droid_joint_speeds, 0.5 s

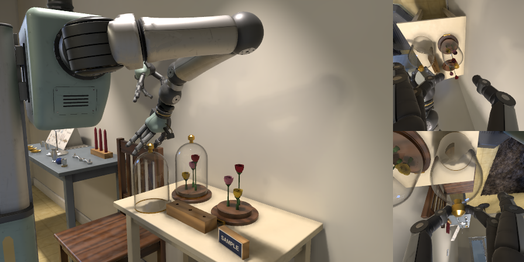R joints 99 20 -108 123 -40 -3 3, 354 110 244, -8 54 -84, -99 -14 0, 21, tips 0 -21 145, 23 81 144, 0 18 146, -23 84 143. L joints 138 76 -110 127 -74 23 -32, 469 279 439, 32 -37 -87, 94 6 32, 54, tips 0 37 145, 23 -101 131, 0 -35 146, -23 -103 129. Torso joints 791. Base. Camera -100 -867 465, 55 82 -15, 83 -56 -1

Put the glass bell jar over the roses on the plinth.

[0.04, 0.01, 0.04, 0.02, -0.03, 0.03, 0.04, 0.95, 0.000, 0.000, 0.000, 0.000, -0.002, 0.000, 0.000, 0.000, 0.000, 0.000, 0.000, 0.000, 0.00, 0.00, 0.00, 0.00, 0.00, 0.00, 0.00, 0.56, 0.000, 0.000, 0.000, 0.000, 0.000, 0.000, 0.000, 0.000, 0.000, 0.000, 0.000, 0.000, 0.000, 0.000, 0.000, 0.000]
